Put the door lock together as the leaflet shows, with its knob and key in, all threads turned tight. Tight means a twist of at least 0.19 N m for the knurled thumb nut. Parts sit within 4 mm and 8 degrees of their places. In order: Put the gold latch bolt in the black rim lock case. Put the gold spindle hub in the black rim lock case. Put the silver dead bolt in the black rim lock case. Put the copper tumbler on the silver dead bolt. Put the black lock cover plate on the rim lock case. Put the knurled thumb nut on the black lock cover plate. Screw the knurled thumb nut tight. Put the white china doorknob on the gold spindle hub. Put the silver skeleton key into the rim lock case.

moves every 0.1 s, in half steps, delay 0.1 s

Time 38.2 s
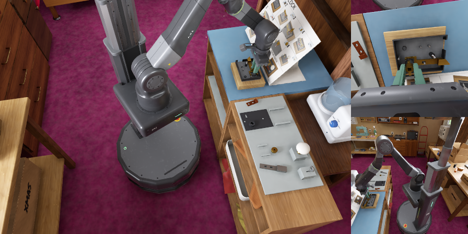C557 R591740471500600500490500599019e533610461

R500518500
R498512499498500499500
R497512497
R498510499
R500508500
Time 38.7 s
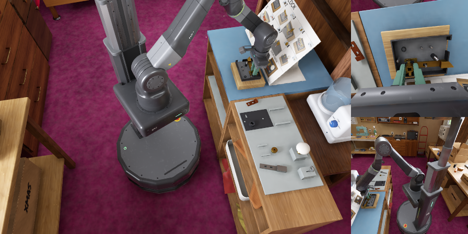C557 R591744471500600500490500599019e535612462

R500506500
R498506499
hold
hold
R498502499
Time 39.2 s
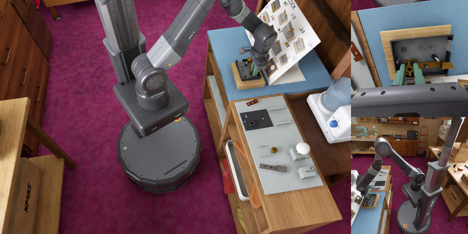C557 R591745471500600500490500599019e536613462

R498498499
R500496500501500496500
R500498500502498491500
R498502499
R498508499501500498500
hold
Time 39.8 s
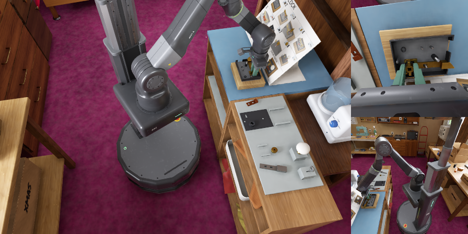C557 R591745471504600501489500599019e535612462

hold
R500504497
R500502497
hold
hold
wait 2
